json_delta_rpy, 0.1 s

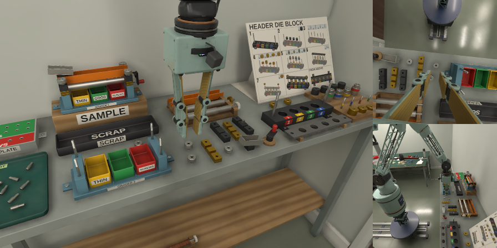R 724 -27 100, 0 1 -100, 3 100 1, 29. Base. Camera 235 219 472, 75 -36 -56, -42 -91 3

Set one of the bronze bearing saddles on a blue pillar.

{"arm": {"position": {"x": -2.1, "y": -15.5, "z": -5.2}}}
